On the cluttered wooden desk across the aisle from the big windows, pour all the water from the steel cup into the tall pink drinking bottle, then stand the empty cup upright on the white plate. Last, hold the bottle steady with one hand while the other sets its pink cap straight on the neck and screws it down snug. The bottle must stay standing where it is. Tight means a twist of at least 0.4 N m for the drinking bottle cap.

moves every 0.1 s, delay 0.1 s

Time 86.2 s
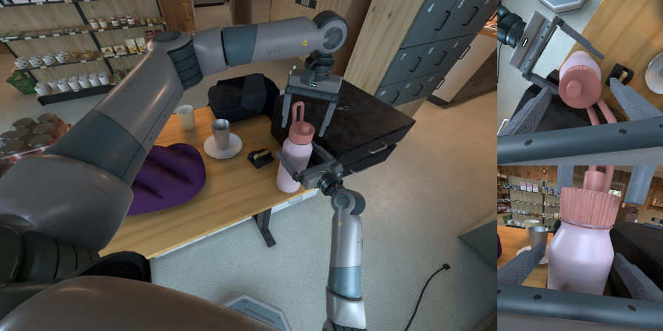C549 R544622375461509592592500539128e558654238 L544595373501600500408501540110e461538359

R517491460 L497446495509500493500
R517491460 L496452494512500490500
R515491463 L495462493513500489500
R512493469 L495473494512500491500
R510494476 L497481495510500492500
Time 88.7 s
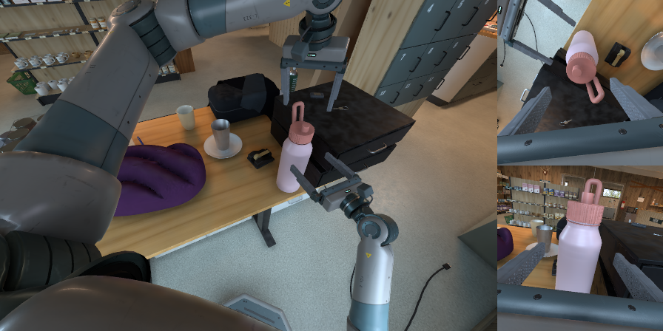C549 R552618356461509592592500539128e564656223 L543574371517597520409508540110e449528359

hold
hold
hold
hold
hold
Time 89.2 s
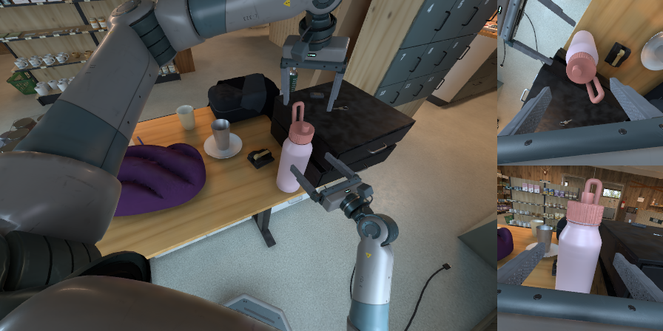C549 R552618356461509592592500539128e564656223 L543574371517597520409508540110e449528359

done
